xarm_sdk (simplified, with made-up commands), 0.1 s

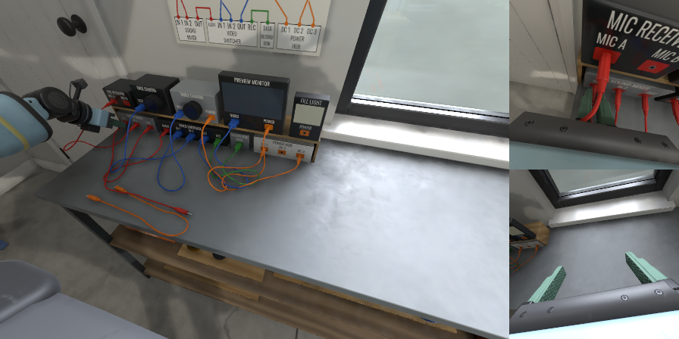R 505 -343 264, 69 11 -71, 15 -99 -1, 110. L 673 649 31, 70 -1 -72, 0 -100 0, 9. Base. Head 17 46. Camera 231 24 430, 67 21 -72, 29 -96 0
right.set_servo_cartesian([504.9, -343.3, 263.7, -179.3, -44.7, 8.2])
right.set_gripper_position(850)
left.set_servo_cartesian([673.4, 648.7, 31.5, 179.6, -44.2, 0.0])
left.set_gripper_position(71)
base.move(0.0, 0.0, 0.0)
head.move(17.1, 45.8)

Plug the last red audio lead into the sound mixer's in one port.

right.set_servo_cartesian([505.0, -343.3, 263.7, -179.3, -44.7, 8.2])
left.set_servo_cartesian([673.4, 648.7, 31.5, 179.6, -44.3, -0.1])
left.set_gripper_position(164)
base.move(0.0, -0.2, 0.0)
